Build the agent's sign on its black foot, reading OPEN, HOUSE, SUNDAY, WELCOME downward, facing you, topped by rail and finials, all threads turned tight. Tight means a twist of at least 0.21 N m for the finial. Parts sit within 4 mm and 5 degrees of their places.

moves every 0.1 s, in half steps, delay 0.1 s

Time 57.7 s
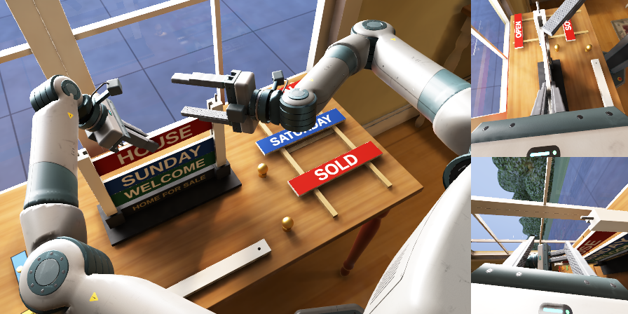C552 R468641408408520534515597483079e585639448 L447682395548584526549500413009e440634296

R588450626468510471500e642410532 L503532498
R604482627466510473500e657438522
R613516623464510474500e665464512
R616542617463508475500e662482501
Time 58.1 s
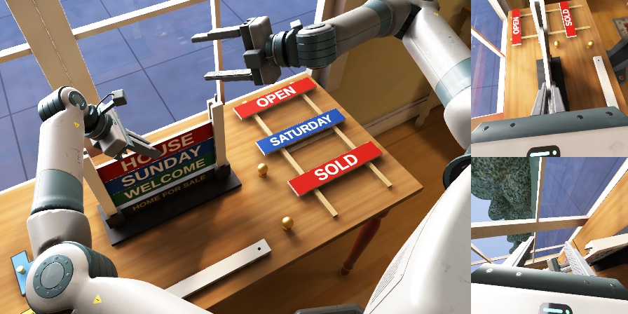C552 R482636429415540533528589465079e609626452 L448686395547584526549500413009e440636296

R613564612461508476500e656496493
R611580606461506479500
R607592601461506479500
R604602596461506479500
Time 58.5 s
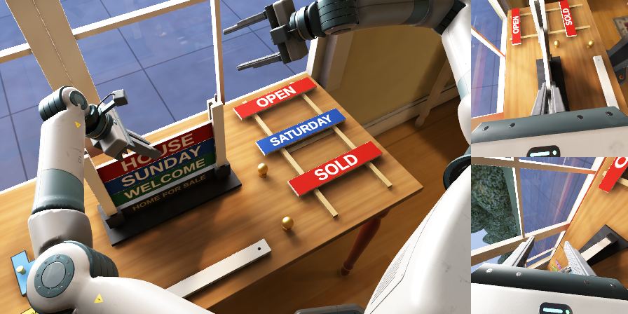C552 R502650449423559525538574444079e633626450 L448686395547584526549500413009e440637296

R599608592459506480500
R595614590460504482500
R591618588460504482500
R585620587460504482500
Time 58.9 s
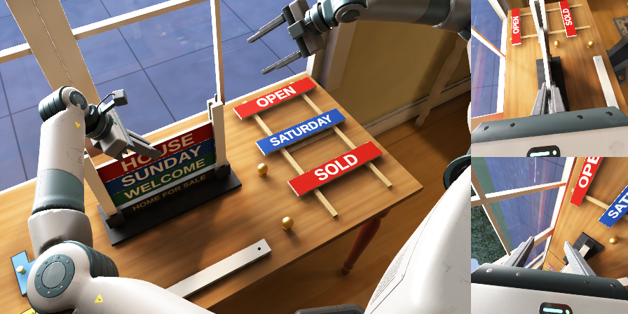C552 R515666462429569514543558431079e647629447 L448686395547584526549500413009e440637296

R580622586461502483500
R577626585463502482500e502516499
R573628586463502482500e483522504
R570628585463502482500
